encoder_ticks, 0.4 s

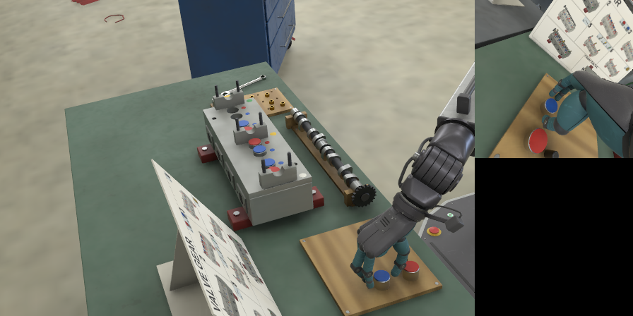R joints -37 83 255 -27 -55 48, 741 456 11, 0 -1 -100, 100 -1 0, 41, tips 15 19 122, 24 76 123, 6 75 123, -9 31 79, -18 32 70. Torso joints 626. Base. Camera 1156 1193 850, -19 -82 -55, -95 29 -12
1624,2993,255,1741,1418,2592,41,15,19,122,24,76,123,6,75,123,-9,31,79,-18,32,70,626,0,0,2048

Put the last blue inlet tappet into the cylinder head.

1624,2993,255,1742,1418,2592,18,15,32,122,24,64,123,6,66,123,-9,31,78,-18,32,71,626,0,0,2048
